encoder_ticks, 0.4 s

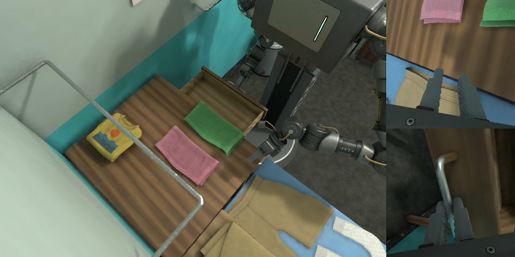R joints -37 22 -62 83 59 10 -63, 101 -196 691, 83 10 -55, 55 2 84, 10. L joints 29 42 -75 122 -3 -65 -7, 451 149 869, 63 -23 -74, -77 -2 -64, 22. Torso joints 835. Base. Camera 881 259 1882, -32 -33 -89, -70 71 -2
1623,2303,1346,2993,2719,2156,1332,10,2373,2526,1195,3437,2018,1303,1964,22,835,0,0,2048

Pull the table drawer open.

1618,2302,1346,2988,2721,2163,1335,0,2372,2527,1194,3439,2022,1303,1960,22,835,0,0,2048
